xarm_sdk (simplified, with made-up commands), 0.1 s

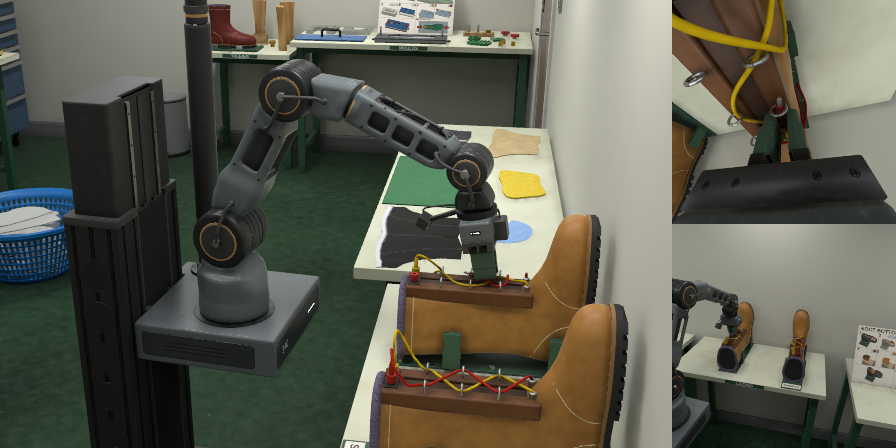R 550 -34 166, 19 -1 -98, 0 100 -1, 12. Base. Camera 668 -1458 799, -25 90 -36, 96 26 0
arm.set_servo_cartesian([549.8, -33.8, 166.4, -179.6, 11.2, 179.8])
arm.set_gripper_position(110)
base.move(0.0, 0.0, 0.0)

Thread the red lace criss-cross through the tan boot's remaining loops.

arm.set_servo_cartesian([549.8, -33.9, 166.4, -179.6, 11.2, 179.8])
